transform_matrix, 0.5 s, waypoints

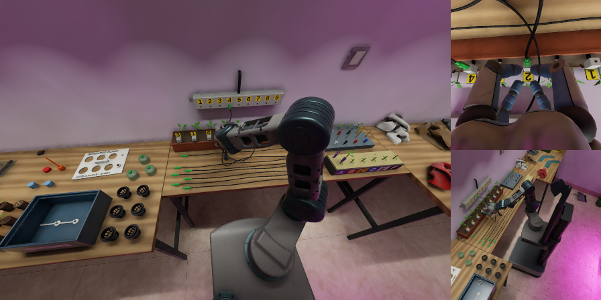R 581 73 156, 69 -7 -72, 59 63 50, 31, tips 0 -25 158, 25 0 157, 0 25 157, -24 0 157. Base. Head -8 50. Camera 17 152 725, 64 -9 -77, -14 -99 0
matrix: -0.424 0.592 0.685 0.581 0.771 0.633 -0.071 0.073 -0.476 0.498 -0.725 0.156; gripper: 0.031; thumb: 0.000 -0.025 0.158; index: 0.025 0.000 0.157; middle: 0.000 0.025 0.157; ring: -0.024 0.000 0.157
base: 0.000 0.000 0.000
head: -0.141 0.872

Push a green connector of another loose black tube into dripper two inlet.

matrix: -0.314 0.675 0.667 0.498 0.824 0.543 -0.162 0.035 -0.472 0.499 -0.727 0.206; gripper: 0.028; thumb: 0.000 -0.024 0.157; middle: 0.000 0.024 0.157
